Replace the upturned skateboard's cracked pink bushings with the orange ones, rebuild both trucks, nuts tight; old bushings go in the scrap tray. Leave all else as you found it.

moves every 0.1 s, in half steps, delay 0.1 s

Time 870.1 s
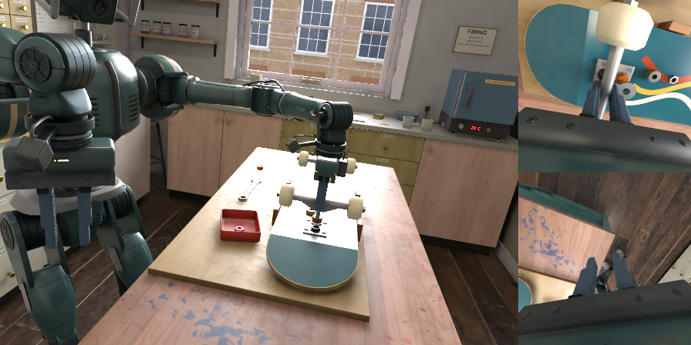C519 R444565358500600500407500463025e371508376 L542588460500600501520499598015e506538526

hold
hold
L500508502
hold
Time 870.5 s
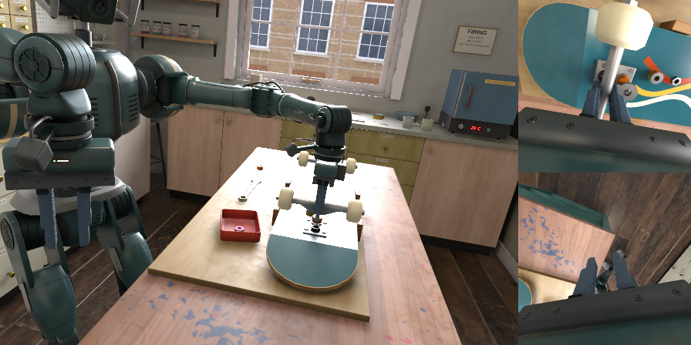C519 R444565358500600500407500463025e371508376 L542590460500600501520499598015e506539526

hold
L500512502494498503500
L500516502485500504500
L500520500481500506500
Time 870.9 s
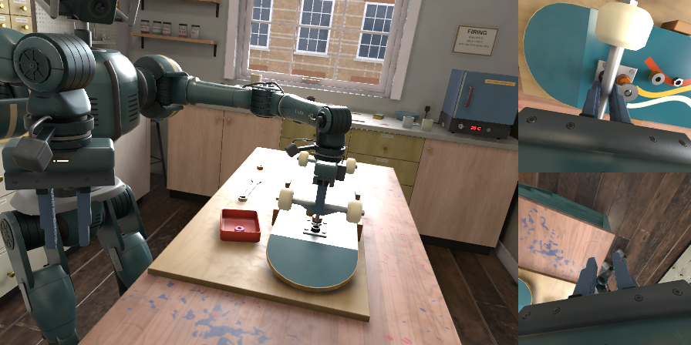C519 R444565358500600500407500463025e371508376 L542590460500600498520502598015e506539526

L500520500483500506500
L500516500490500503500
L498510500494500501500
hold
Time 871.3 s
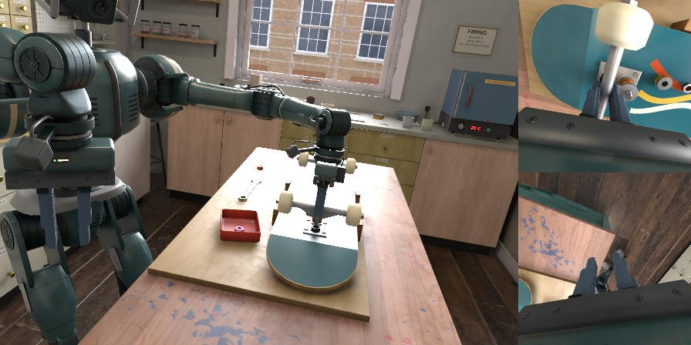C519 R444565358500600500407500463025e371508376 L542592460498599489520511597015e507541531

hold
L500518500500500502500
L500528500
L500530500500500500500
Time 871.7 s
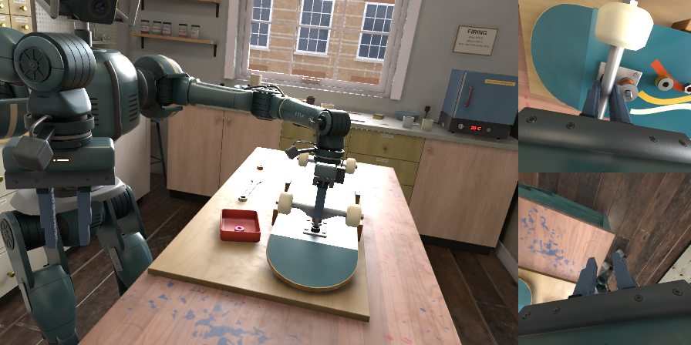C519 R444565358500600500407500463025e371508376 L542593460498599489520511597015e507542532

L500526500
L498518500
hold
hold
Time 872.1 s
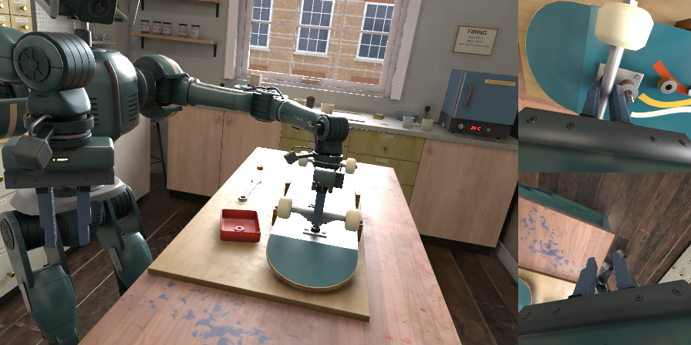C519 R444564358500600500407500463025e371508376 L542596460499599490520511597015e507543531

L500508500
L500504500500500502518
hold
L500502500500500502500
L500502504
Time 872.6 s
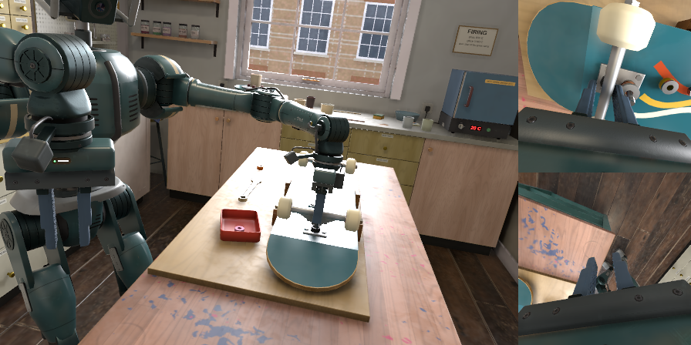C519 R444565358500600500407500463025e371508376 L542596460498599489520511597027e507543531

L500500504
L502488504
L502470504500498500500
L503448508500490500500
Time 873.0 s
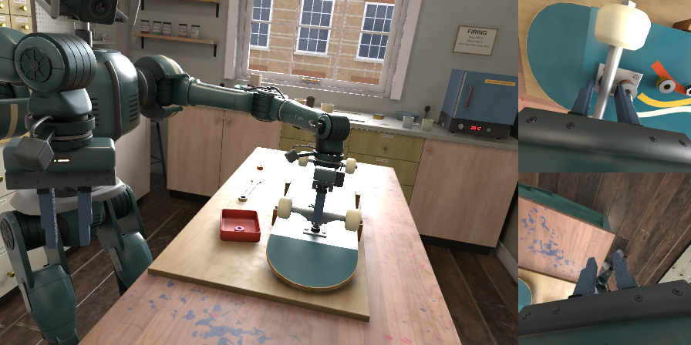C519 R444565358500600500407500463025e371508376 L542595460497599490520511597033e507543532

L502440518502482500500
L503456541504468498500
L501482563506456499500
L502504583508446501500
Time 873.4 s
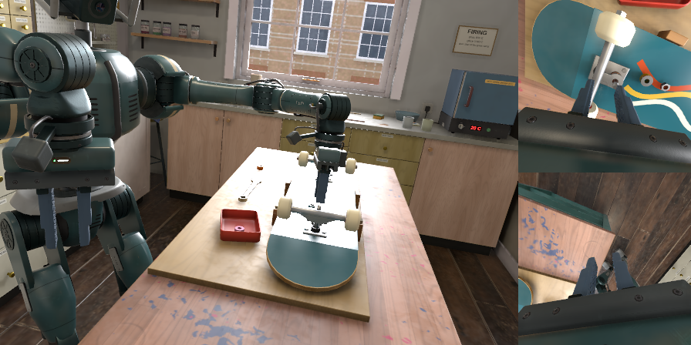C519 R444565358500600500407500463025e371508376 L542584467500600491502509600033e507538536

L501520589510442501500
L501542577510442501500
L499558556508444503500
L498556532506456503500
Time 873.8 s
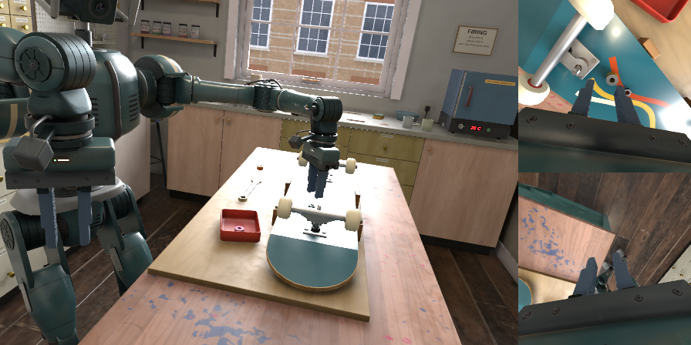C519 R444565358500600500407500463025e371508376 L542590483501600497462503592033e507539550

L500542514504472502500
L500522502502486500500
hold
hold
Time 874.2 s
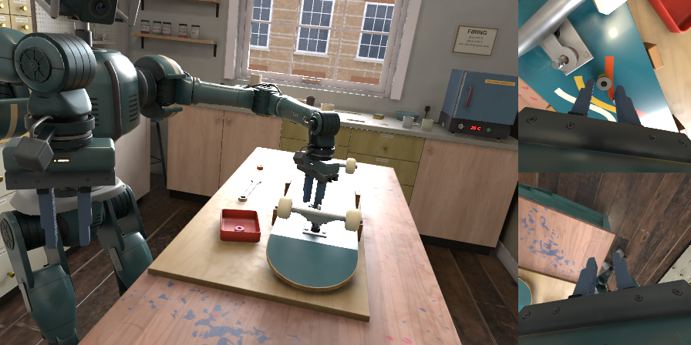C519 R444565358500600500407500463025e371508376 L542597486500600500445500584033e506543552

hold
L500514500
L502528498
L502532500
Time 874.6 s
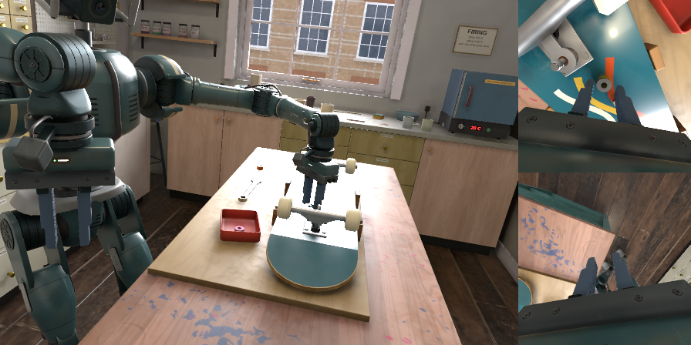C519 R444565358500600500407500463025e371508376 L542599486500600500445500584033e506543552

L502524500
L500514502
hold
hold
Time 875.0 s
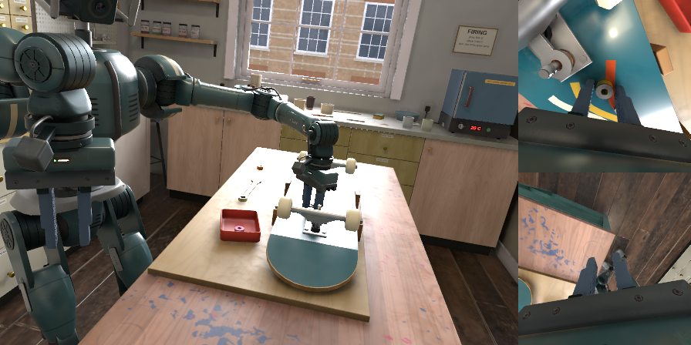C519 R444565358500600500407500463025e371508376 L542604486500600500445500584033e506545552

L500498500500500500467
hold
hold
hold
hold
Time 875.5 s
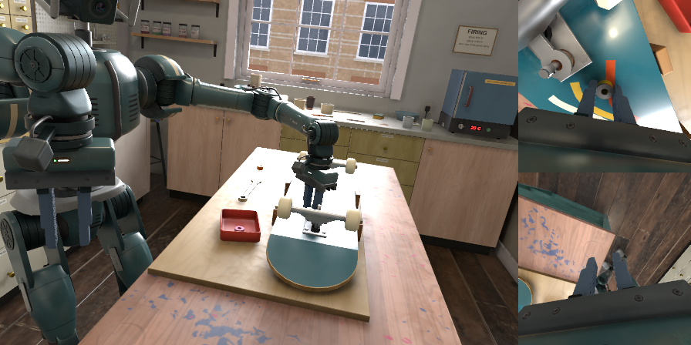C519 R444565358500600500407500463025e371508376 L542603486500600500445500584024e506545552

hold
L500488498500496500500
L500472498500492500500
L501448494500478500500
L501432488502464500500e501468490
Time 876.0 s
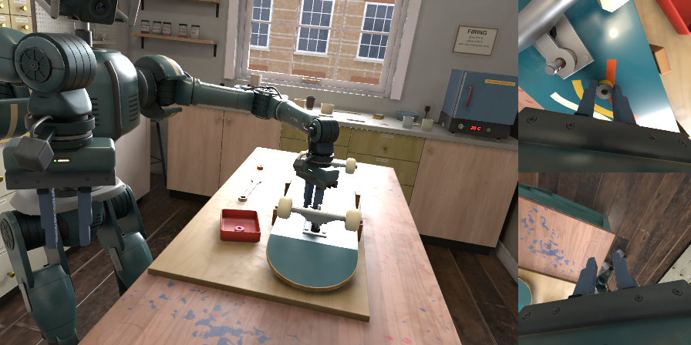C519 R444565358500600500407500463025e371508376 L542601486500600500443500582024e506544552

L501430472502456500500
L503442456500456500500
L505466442500458500500
L506488434500460500500
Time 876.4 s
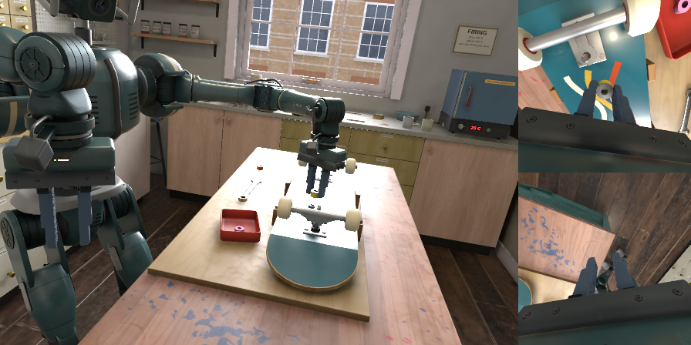C519 R444565358500600500407500463025e371507376 L543588482500600500424500565024e507538546

L504506446500468500500
L502512466500478498500
L501510488500488498500
L500504496
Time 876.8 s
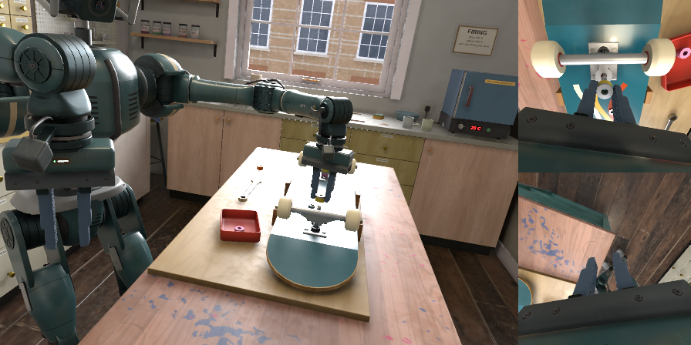C519 R444565358500600500407500463025e371507376 L544587470500600500409500542024e507538535

hold
hold
L500502502
L500504504
L500510502
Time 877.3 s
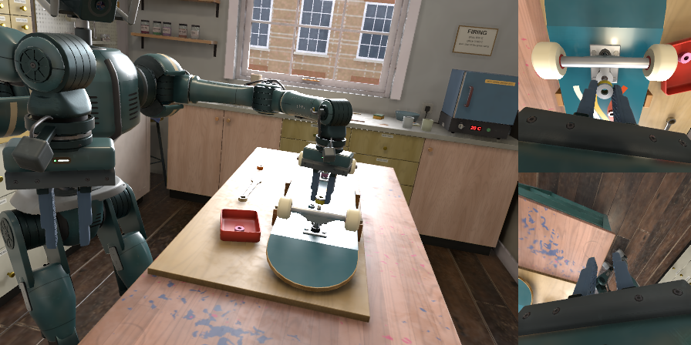C519 R444565358500600500407500463025e371507376 L544587469500600500408500540024e507538534

L500514500
L500518500
L500518500
L500512502
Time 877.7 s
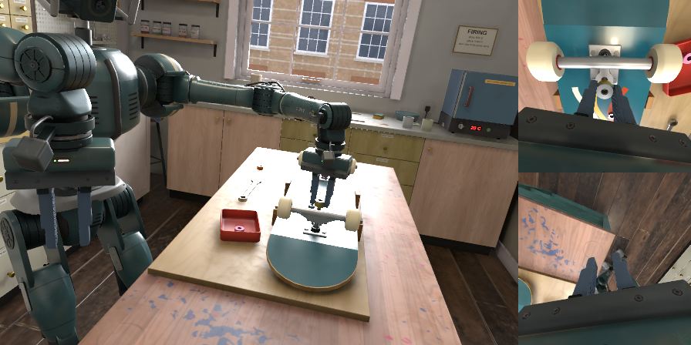C519 R444565358500600500407500463025e371507376 L544590469500600500409500540024e507539535

hold
L500504502500500502500
hold
hold
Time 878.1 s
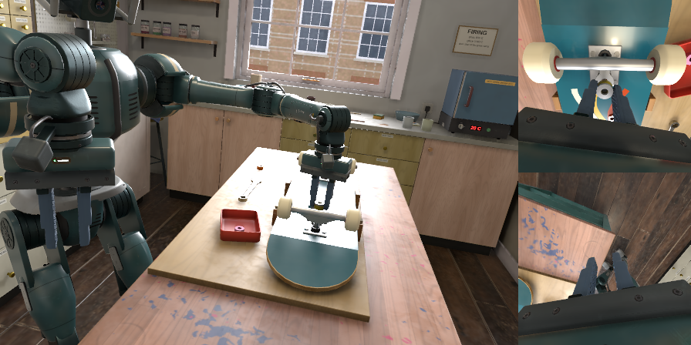C519 R444565358500600500407500463025e371507376 L544591469500600500409500540024e507540535

L500514500
L500526500
L500530502
L500524502
